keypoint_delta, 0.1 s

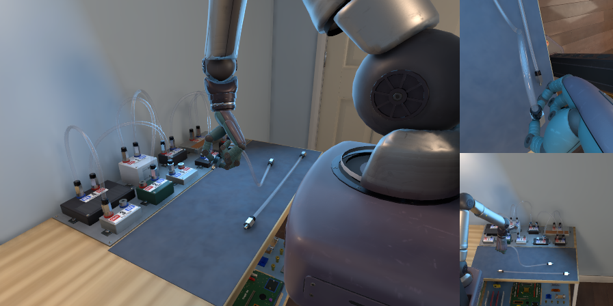R -48 301 605, -56 79 -27, 83 56 -9, 6, tips 18 32 107, 19 60 108, 7 46 62, -10 43 55, -22 42 50. Base. Camera 451, -1 40 91, 100 3 0

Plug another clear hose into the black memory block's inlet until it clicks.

R500501522495503533484498539t501513493i501488493m500500500r500500500l500500500 B500500500
